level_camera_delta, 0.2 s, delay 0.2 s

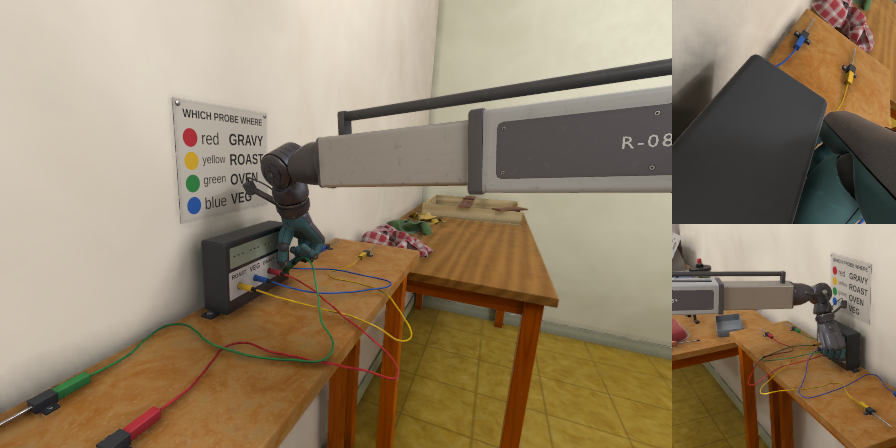R -90 256 679, -21 96 -19, 48 27 83, 0, tips 17 38 104, 19 56 104, 7 32 70, -8 29 65, -17 31 57. Base. Camera 293, 1 22 98, 100 -3 0

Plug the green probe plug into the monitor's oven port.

R490500504500500500501t503520486i504482486m500500500r500500499l500500502
